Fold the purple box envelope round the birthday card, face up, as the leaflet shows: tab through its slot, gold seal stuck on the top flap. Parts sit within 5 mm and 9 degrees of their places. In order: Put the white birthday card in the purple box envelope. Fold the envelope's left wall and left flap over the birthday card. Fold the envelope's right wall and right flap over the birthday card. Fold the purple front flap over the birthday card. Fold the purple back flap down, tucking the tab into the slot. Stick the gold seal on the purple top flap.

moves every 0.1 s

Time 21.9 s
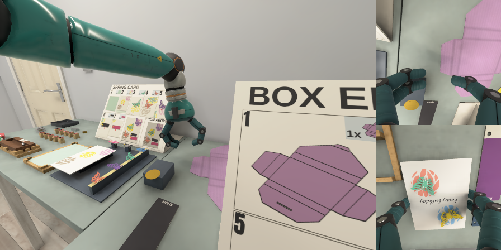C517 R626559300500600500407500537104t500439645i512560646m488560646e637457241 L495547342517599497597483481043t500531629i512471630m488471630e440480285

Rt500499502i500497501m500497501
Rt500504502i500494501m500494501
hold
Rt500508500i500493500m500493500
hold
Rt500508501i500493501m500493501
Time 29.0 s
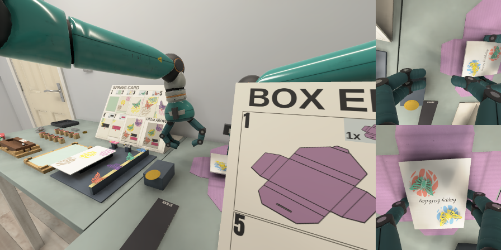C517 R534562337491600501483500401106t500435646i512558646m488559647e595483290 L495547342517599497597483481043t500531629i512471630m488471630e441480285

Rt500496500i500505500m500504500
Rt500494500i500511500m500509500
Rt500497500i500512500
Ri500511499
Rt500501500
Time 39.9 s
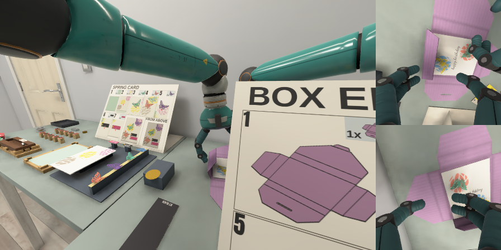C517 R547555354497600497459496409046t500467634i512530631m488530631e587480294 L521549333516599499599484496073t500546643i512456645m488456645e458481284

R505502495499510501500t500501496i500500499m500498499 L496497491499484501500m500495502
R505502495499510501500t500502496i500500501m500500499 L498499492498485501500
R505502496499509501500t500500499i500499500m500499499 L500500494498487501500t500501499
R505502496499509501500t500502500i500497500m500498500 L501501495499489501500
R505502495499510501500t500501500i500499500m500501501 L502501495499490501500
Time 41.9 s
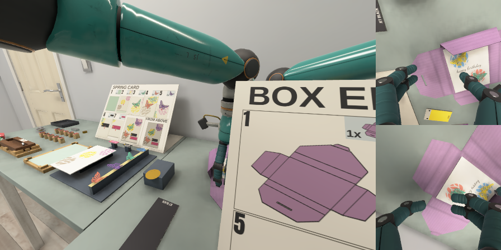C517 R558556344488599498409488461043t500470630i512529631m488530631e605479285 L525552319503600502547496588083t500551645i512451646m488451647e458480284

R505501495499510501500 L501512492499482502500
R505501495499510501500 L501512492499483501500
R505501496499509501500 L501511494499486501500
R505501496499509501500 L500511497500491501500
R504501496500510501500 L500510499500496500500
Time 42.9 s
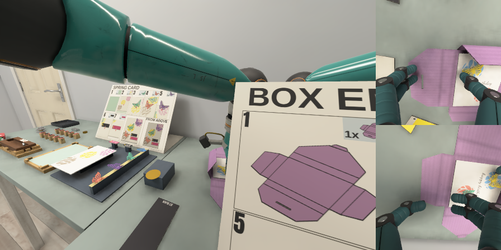C517 R564559339484599501401484501043t500470630i512529631m488530631e613479279 L525560316501600503518496598083t500551645i512451646m488451647e460484283

R508513496500512501500 L499508499
R506511498500508501500
R503508499499504500500
R501506500
R500504501500500500500e499498501
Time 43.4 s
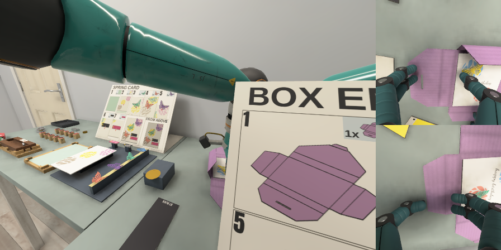C517 R567565336483599503403483518043t500470630i512529631m488530631e615481277 L525560316501600505518495598082t500550645i512451646m488451647e460484283

R500504501 Lt500499502
Rt500499501
hold
hold
R500503501500500501500t500498502 L499504500
L500499500
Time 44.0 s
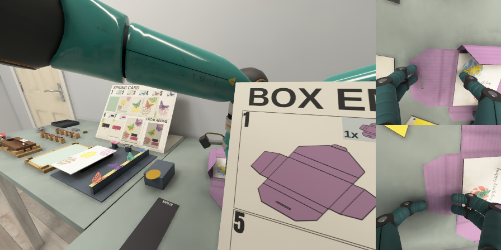C517 R567565337484599503403483518042t500470628i512529631m488530631e615480277 L525560316501600505518495598083t500551646i512451646m488451647e460484284

L503498499t500498500
L506497497
L508499496
Rt500497503 L507501497t500500499
R500504501 L504505499t500501499
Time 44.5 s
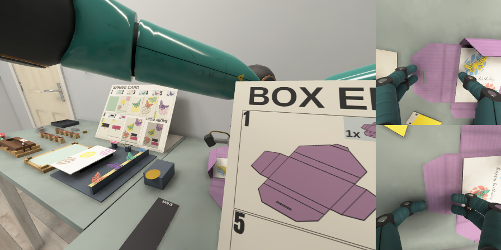C517 R567565336483599503403483518042t500470629i512529631m488530631e615480277 L528559314500600502519498598081t500549646i512451646m488451647e463483283

L502508500
L501507500
L500504500
hold
hold
R498504500 L500505501
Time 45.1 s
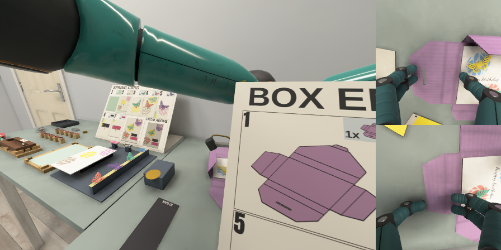C517 R567565337483599503403483518043t500470629i512529631m488530631e615480277 L529561314500600501519499598082t500550645i512451646m488451647e464485282

R495503500 L500506501
R494502501t500497502
R493502500
R495502500t500500502 Li500501500m500501500
R497501500t500501501 Lt500501501
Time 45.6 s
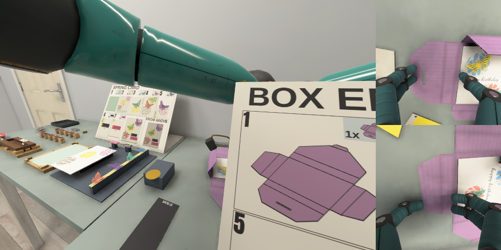C517 R565565337484599503403483518046t500466631i512529631m488530631e614480278 L529561314500600501519498598082t500549645i512450646m488450646e464485282

R497499500t500502501
R497497500t500503500 Lm500502501
R496492500t500504499
R494488501t500505499 Lt500502501
R491486502t500506498 Lt500502500
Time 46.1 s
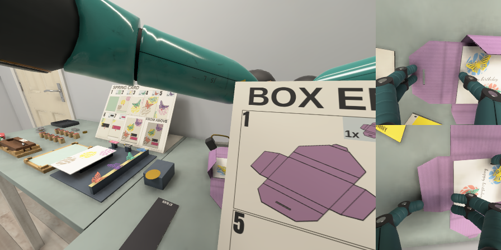C517 R564561337483599503403483518047t500465632i512529631m488530631e615479278 L529561314500600502519498598082t500549646i512451646m488450647e463485282

R487487503t500507498
R484490503t500508497
R482494503 Lm500503500
R483499503t500505498
R486502503t500501500
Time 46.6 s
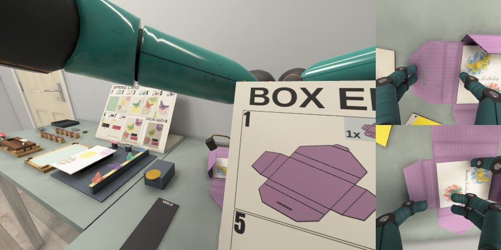C517 R556557338483598503403483518039t500473628i512529631m488530631e612478281 L529561314500600502519498598083t500551645i512451646m488451646e464485282

R488503503500499501500t500497501 Lm500503501
R491505503500499502500
R493506502500500502500
R495506501500500502500
R498504501 Lt500500501
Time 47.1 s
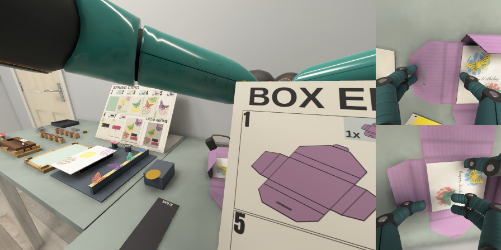C517 R552559339480598503404480517042t500470630i512529631m488530631e609480282 L529561314500600501519499598083t500551645i512451646m488450647e464485282

R502503500
R509502499500500499500
R514502498500500498500 Lt500499500m500504501
R515505498500500498500
R513509498
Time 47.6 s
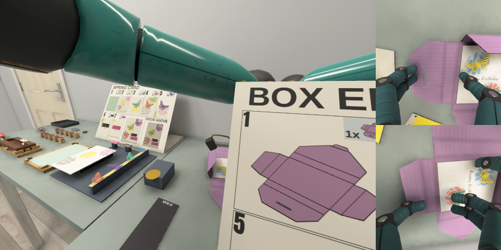C517 R557561338482598503403482517042t500470630i512529631m488530631e611480281 L529561314500600502519498598083t500550646i512451646m488450647e464485282

R509511499500500499500e501500499
R505512500
R501508501
R500506501 Lm500505500
Lt500499500
Rt500499500
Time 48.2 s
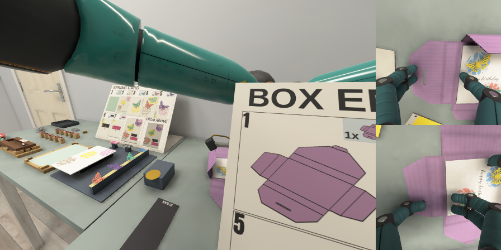C517 R559565338483598504403483517042t500470629i512529631m488530631e611481280 L529561314500600501519499598083t500551645i512451646m488451646e464485282

hold
Lt500498500
R500501500t500499501
R500496500
R502491500 Lm500505501
R508492500
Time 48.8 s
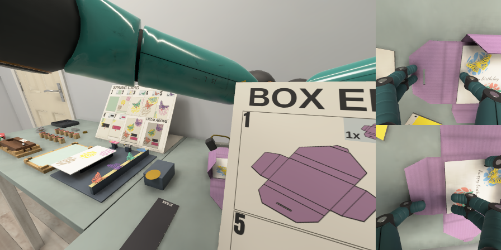C517 R560563337483598504403483517043t500469630i512529631m488530631e612480280 L529561314500600501519499598083t500551645i512451646m488450646e464485282

R513497499 Lt500498501
R515501497
R515503498 Lt500497501m500506501
R510505499
R505507500
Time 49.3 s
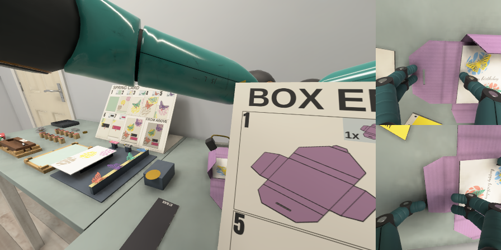C517 R566564336483598503403482517043t500469630i512529631m488530631e616480277 L529561314500600502519498598082t500550646i512451646m488450647e464485282

R501507501
R497506501
R494504501
R493502502 Lt500497500
R493501502t500501500
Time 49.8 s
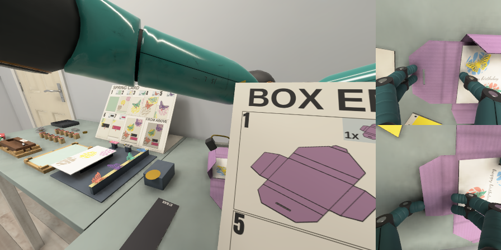C517 R565565337483599503403483517044t500468629i512529631m488530631e614481278 L529561314500600502519498598082t500550646i512451646m488450647e464485282

R494501501 Lm500507500
R497500501
R499498501
R500495501
R500493501 Lm500506501
